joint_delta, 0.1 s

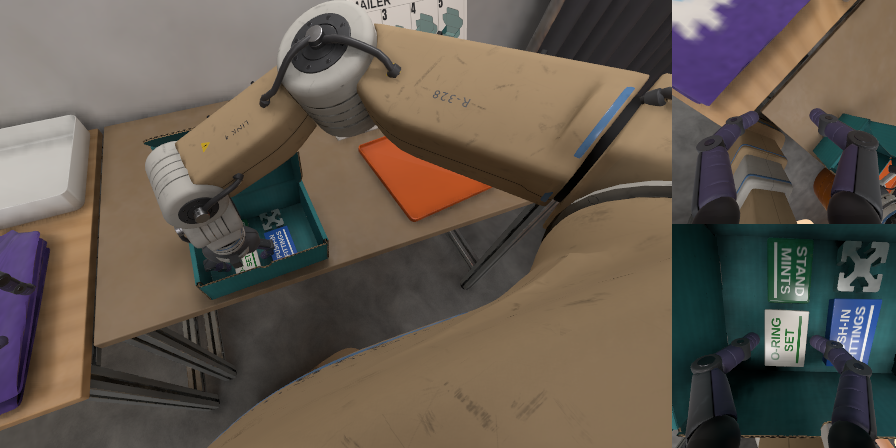R joints 87 -11 -120 73 -63 -7 -81, 407 -42 20, 20 -5 -98, -22 -97 0, 60, tips 0 -37 146, 0 39 146. L joints 109 49 -122 116 -49 -11 -81, 441 270 147, 37 -19 -91, 52 -77 38, 60, tips 0 39 146, 0 -38 146. Torso joints 534. Base. Head -34 57. Camera 77 -37 590, 44 -31 -84, -56 -83 0

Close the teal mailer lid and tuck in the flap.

R514505510516490504508499t500499500i500499500 L500500500500500500500499t500500500i500500500 B500500500
